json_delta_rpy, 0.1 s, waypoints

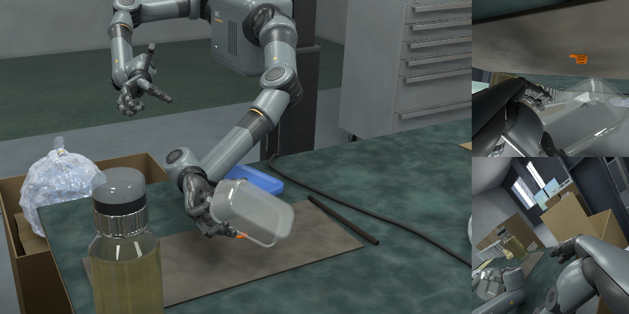R 491 281 160, -25 92 -29, 96 27 1, 96, tips 17 -13 122, 29 106 123, 6 107 125, -13 41 66. L 497 787 105, -35 84 41, -59 -54 61, 83, tips 16 3 124, 28 -99 125, 6 -93 124, -14 -43 56. Camera 924 1639 623, -41 -82 -40, -89 45 0

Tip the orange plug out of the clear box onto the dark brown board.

{"right": {"position": {"x": 0.5, "y": -0.5, "z": 0.0}, "rotation": {"roll": -0.4, "pitch": 0.2, "yaw": -0.5}, "thumb": {"thumb_x": 0.0, "thumb_y": -0.9, "thumb_z": -0.2}, "index": {"index_x": -0.1, "index_y": -0.2, "index_z": 0.8}, "middle": {"middle_x": 0.0, "middle_y": 0.2, "middle_z": 0.0}, "ring": {"ring_x": -0.2, "ring_y": 0.1, "ring_z": -0.5}}, "left": {"position": {"x": -0.5, "y": 0.0, "z": 0.3}, "rotation": {"roll": 0.2, "pitch": 0.2, "yaw": 0.0}, "grip": 0.71, "thumb": {"thumb_x": 1.1, "thumb_y": -26.9, "thumb_z": 1.1}, "index": {"index_x": -1.0, "index_y": 11.1, "index_z": 2.1}, "middle": {"middle_x": 0.0, "middle_y": 14.0, "middle_z": -1.0}, "ring": {"ring_x": 0.1, "ring_y": 0.0, "ring_z": -0.1}}}
